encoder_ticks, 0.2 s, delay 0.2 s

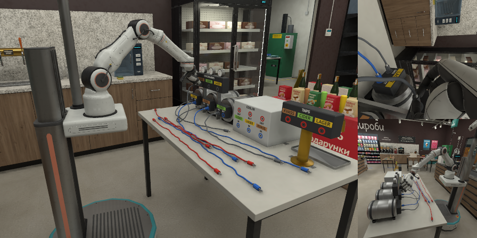R joints -26 43 81 -88 -30 24, 778 445 1028, 73 15 -67, -19 98 0, 1, tips 26 52 154, 25 84 156, 9 64 89, -15 62 79, -32 60 72. Torso joints 591. Base. Camera 108 -1267 1362, 27 91 -32, 96 -29 -1
1752,2535,2967,1052,1709,2325,1,26,52,154,25,84,156,9,64,89,-15,62,79,-32,60,72,591,0,0,2048

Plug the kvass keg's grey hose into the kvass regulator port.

1755,2548,2944,1030,1705,2350,0,27,71,144,29,65,146,9,65,87,-15,62,77,-31,60,71,591,0,0,2048
